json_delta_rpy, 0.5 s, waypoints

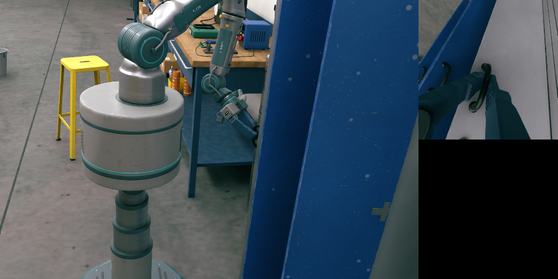R 447 -18 902, 56 -57 -60, 71 71 -1, 11. Camera -100 -1424 1583, 23 87 -43, 97 -22 8

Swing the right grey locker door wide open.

{"arm": {"position": {"x": -16.4, "y": 110.7, "z": -0.1}, "rotation": {"roll": 1.0, "pitch": 0.4, "yaw": -8.1}, "grip": 0.00}}
